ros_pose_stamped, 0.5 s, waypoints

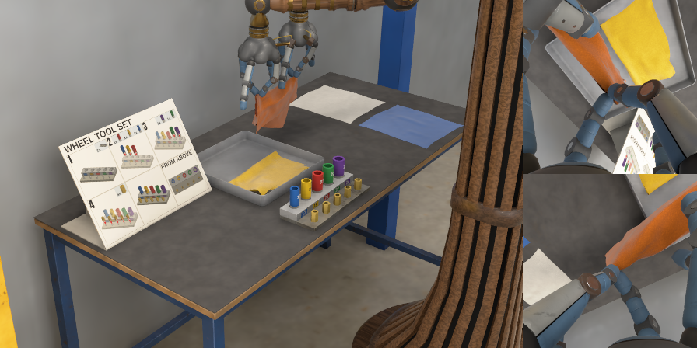R 646 -45 251, 0 0 -100, 98 20 0, 0, tips 0 5 177, 116 0 177, 0 18 176, -115 0 177. L 647 154 251, 0 0 -100, -96 -27 0, 0, tips 0 10 177, 116 0 177, 0 -8 177, -116 0 177. Base. Camera -778 1902 1166, 56 -69 -47, -78 -63 0
right_pose: {position: {x: 0.6464, y: -0.0452, z: 0.2510}, orientation: {x: 0.631, y: 0.776, z: 0.002, w: 0.000}}
right_gripper: {position: 0.0000}
right_thumb: {thumb_x: 0.0000, thumb_y: 0.0045, thumb_z: 0.1766}
right_index: {index_x: 0.1157, index_y: 0.0000, index_z: 0.1772}
right_middle: {middle_x: 0.0002, middle_y: 0.0176, middle_z: 0.1757}
right_ring: {ring_x: -0.1150, ring_y: 0.0004, ring_z: 0.1768}
left_pose: {position: {x: 0.6465, y: 0.1545, z: 0.2511}, orientation: {x: -0.797, y: 0.604, z: -0.001, w: 0.001}}
left_gripper: {position: 0.0000}
left_thumb: {thumb_x: 0.0000, thumb_y: 0.0100, thumb_z: 0.1774}
left_index: {index_x: 0.1160, index_y: 0.0001, index_z: 0.1767}
left_middle: {middle_x: -0.0003, middle_y: -0.0078, middle_z: 0.1765}
left_ring: {ring_x: -0.1159, ring_y: -0.0001, ring_z: 0.1771}
base: {forward: 0.0000, left: 0.0000, turn_left: 0.000}

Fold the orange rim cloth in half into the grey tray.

right_pose: {position: {x: 0.6089, y: -0.0870, z: 0.2512}, orientation: {x: 0.631, y: 0.776, z: -0.001, w: 0.000}}
right_thumb: {thumb_x: 0.0000, thumb_y: 0.0241, thumb_z: 0.1626}
right_index: {index_x: 0.1157, index_y: 0.0000, index_z: 0.1773}
right_middle: {middle_x: 0.0002, middle_y: -0.0100, middle_z: 0.1573}
right_ring: {ring_x: -0.1151, ring_y: 0.0003, ring_z: 0.1767}
left_pose: {position: {x: 0.6094, y: 0.1126, z: 0.2513}, orientation: {x: -0.786, y: 0.618, z: 0.000, w: -0.001}}
left_thumb: {thumb_x: 0.0000, thumb_y: -0.0108, thumb_z: 0.1631}
left_index: {index_x: 0.1160, index_y: 0.0001, index_z: 0.1766}
left_middle: {middle_x: -0.0002, middle_y: 0.0222, middle_z: 0.1531}
left_ring: {ring_x: -0.1157, ring_y: -0.0001, ring_z: 0.1774}
base: {forward: 0.0001, left: 0.0000, turn_left: 0.000}
